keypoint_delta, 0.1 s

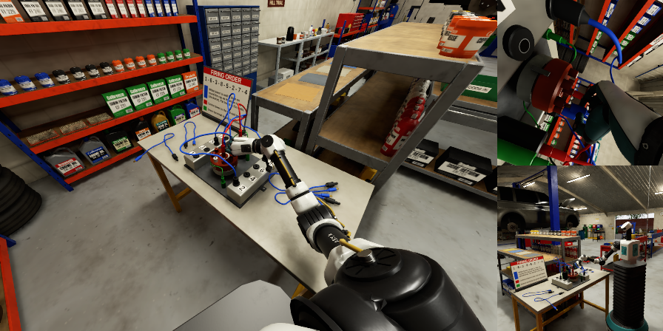R -70 481 644, -45 32 84, -89 -3 -46, 3, tips 17 34 106, 19 59 108, 6 45 63, -10 43 56, -22 42 51. Base. Head -30 42. Camera 652, 1 69 72, 100 -1 0

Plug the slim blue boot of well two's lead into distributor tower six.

R500504500497500497505501502t503522486i505477483m500500500r500500500l500500500 B500500500
